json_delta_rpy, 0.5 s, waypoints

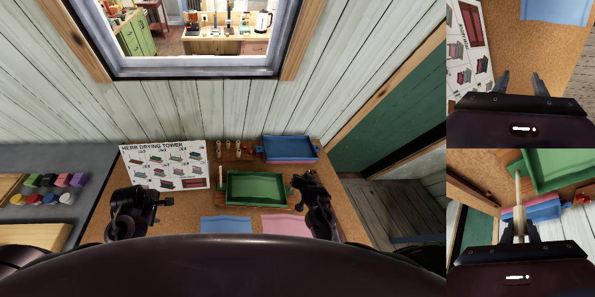R 417 -370 188, 64 -28 -72, 40 92 0, 26. L 257 250 232, 6 0 -100, -100 0 -6, 48. Base. Head 0 54. Camera 124 -1 843, 58 0 -81, 0 -100 0

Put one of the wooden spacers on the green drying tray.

{"right": {"position": {"x": -0.6, "y": 0.8, "z": -49.7}, "grip": 0.19}, "left": {"position": {"x": -0.2, "y": 0.2, "z": -40.3}}, "base": {"forward": 0.0, "left": 0.1, "turn_left": 0.0}}
